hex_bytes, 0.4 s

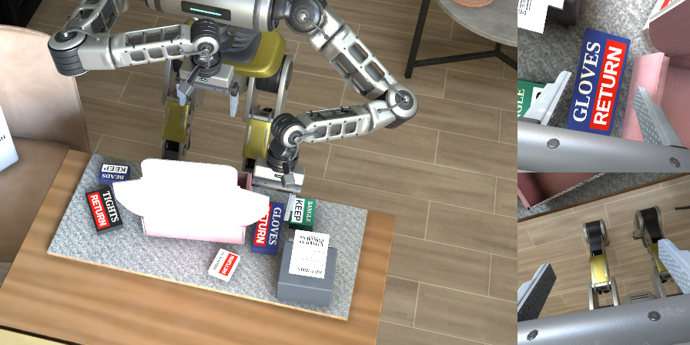R -82 1360 1235, 0 100 0, -97 0 26, 110. L 64 1501 1041, -15 91 -39, -98 -10 15, 67. Base. Camera 1587, 2 79 61, 100 -3 0

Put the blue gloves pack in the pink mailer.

8008008008008008000007E27F48838077FC7FA647800800800
